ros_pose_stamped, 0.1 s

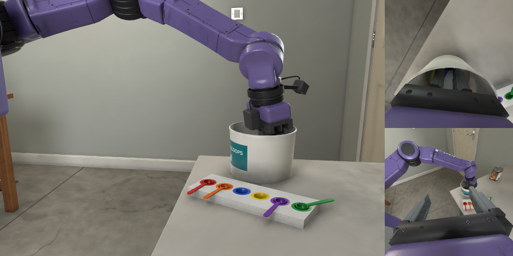R 376 -13 343, 40 84 -38, 91 -42 2, 94. L 652 199 23, 15 6 -99, 35 -94 0, 23. Camera 543 -497 262, -8 97 -24, 100 8 -1
right_pose: {position: {x: 0.3762, y: -0.0135, z: 0.3430}, orientation: {x: -0.696, y: -0.451, z: -0.475, w: 0.293}}
right_gripper: {position: 0.0940}
left_pose: {position: {x: 0.6519, y: 0.1988, z: 0.0230}, orientation: {x: -0.980, y: -0.179, z: -0.081, w: 0.017}}
left_gripper: {position: 0.0230}

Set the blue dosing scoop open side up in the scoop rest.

right_pose: {position: {x: 0.3762, y: -0.0137, z: 0.3430}, orientation: {x: -0.696, y: -0.451, z: -0.475, w: 0.293}}
left_pose: {position: {x: 0.6524, y: 0.1984, z: 0.0214}, orientation: {x: -0.981, y: -0.178, z: -0.081, w: 0.017}}
